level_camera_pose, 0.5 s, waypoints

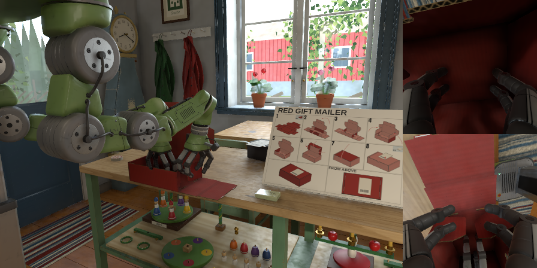R -39 352 990, -16 99 4, -65 -8 -75, 49, tips 18 -32 134, 18 33 135, -18 34 135, -18 -34 135. L -171 385 1100, 1 100 0, -72 0 70, 83, tips 19 49 146, 18 -50 147, -18 -49 147, -18 49 146. Base. Camera 403, -1 21 98, 100 3 0
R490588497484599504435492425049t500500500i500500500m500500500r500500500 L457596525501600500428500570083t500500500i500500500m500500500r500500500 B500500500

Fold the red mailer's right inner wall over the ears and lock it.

R500584485473596494410473465047t500501496i500498496m500498496r500502497 L457600524500600500428500569067i500507502r500495501
